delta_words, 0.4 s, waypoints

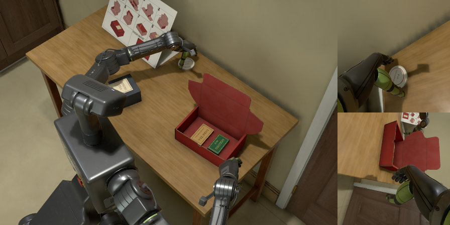R 235 1388 746, 58 79 19, -31 -1 95, 50, tips 15 14 124, 21 79 125, 4 79 125, -12 80 122, -27 82 109. L 74 1458 1415, 0 100 0, -63 0 -78, 96, tips 15 11 123, 21 -103 125, 4 -105 126, -13 -106 121, -28 -103 103. Base. Camera 1497, -1 80 60, 100 1 0

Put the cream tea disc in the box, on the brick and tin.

R right 0 close 1t500500500i500499500m500499500r500500499l500500500 L left 1 down 30 near 1 tipaway 0t500501500i500498499m500499500r500499500l500499500 B500500500
